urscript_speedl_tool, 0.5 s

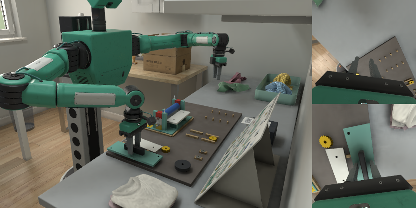R -81 497 829, 0 100 0, -52 0 -86, 36. L 353 361 1400, -1 100 0, 24 0 -97, 32. Base. Camera 546, 0 36 93, 100 -1 0

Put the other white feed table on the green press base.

speedl(in_tool([-0.008, -0.052, -0.093, 0.01, 0.00, 0.05]), a=5) # right
rq_move(173) # right
speedl(in_tool([0.000, 0.000, 0.000, 0.00, 0.00, 0.00]), a=5) # left
rq_move(180) # left
set_base([0.000, 0.000, 0.000])
